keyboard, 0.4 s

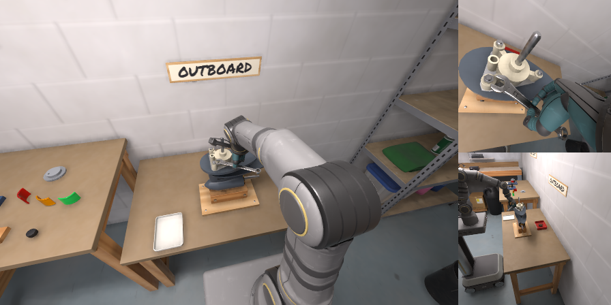R 29 510 452, -13 96 -25, 39 28 88, 3, tips 15 27 91, 16 47 91, 6 38 52. Base. Head -12 44. Camera 817, 0 69 72, 100 0 0

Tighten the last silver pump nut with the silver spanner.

> a9 f3 x3
